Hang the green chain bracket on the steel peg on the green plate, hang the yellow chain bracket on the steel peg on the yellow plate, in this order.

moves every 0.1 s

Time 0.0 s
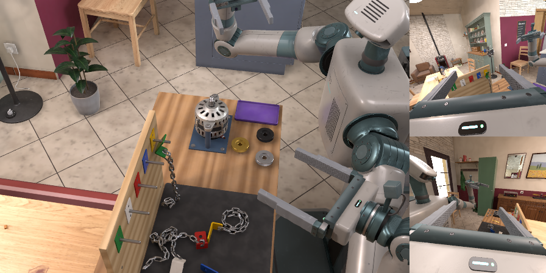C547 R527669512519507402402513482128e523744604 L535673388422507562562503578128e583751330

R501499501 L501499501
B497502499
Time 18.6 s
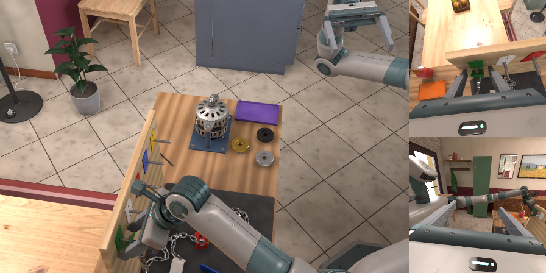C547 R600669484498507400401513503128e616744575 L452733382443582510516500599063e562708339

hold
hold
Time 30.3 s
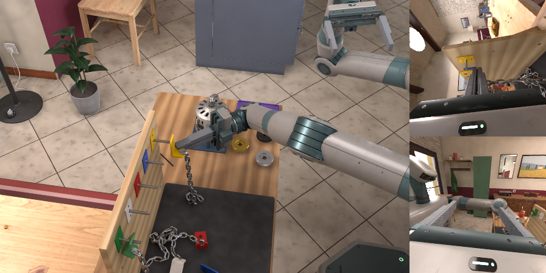C547 R600669485498507400401513503128e615744575 L477739462414499449499600500003e565694430

L494499500
L494499500
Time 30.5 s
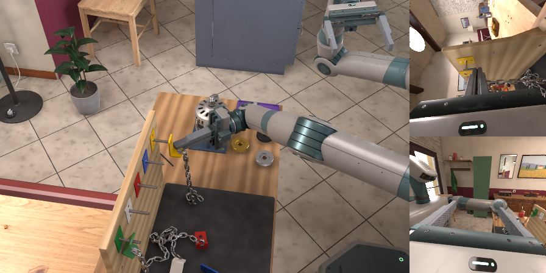C547 R600669485498507400401513503128e615744575 L476739462414499449499600500003e565695430

L494498500
L494498500
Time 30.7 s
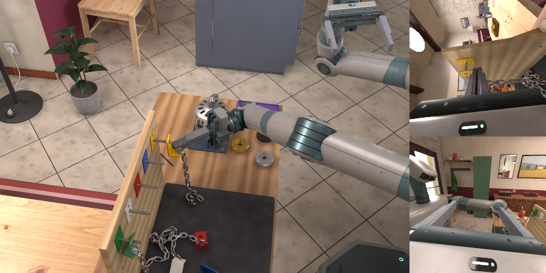C547 R600669485498507400401513503128e615744575 L475739463414499449500600500003e565696431

L494498499
L494498499
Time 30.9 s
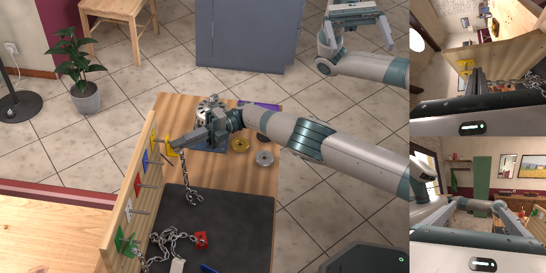C547 R600669485498507400401513503128e615744575 L474739463414499449500600500003e565696431

L494498499e499512500
L494498500
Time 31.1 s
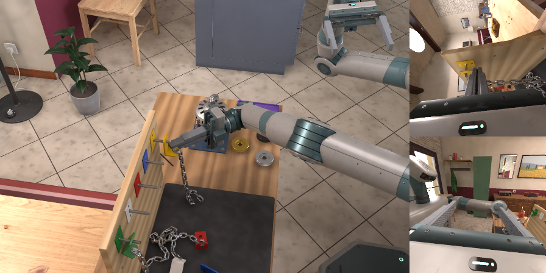C547 R600669485498507400401513503128e615744575 L472739463414499449499600500003e565697431

L494499499
L494499500
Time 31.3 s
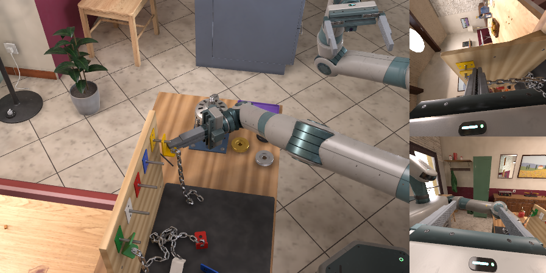C547 R600669485498507400401513503128e616744575 L471739463414500449500600500003e565699431

L494498500
L495498500e501512503
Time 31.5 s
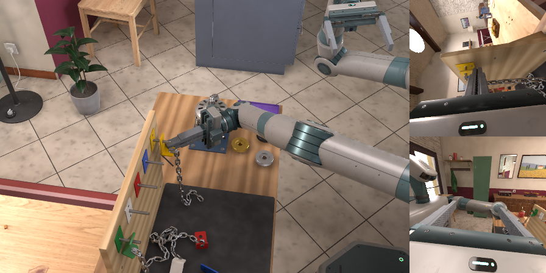C547 R600669485498507400401513503128e616744575 L470739463414499449499600500003e565700431

hold
hold
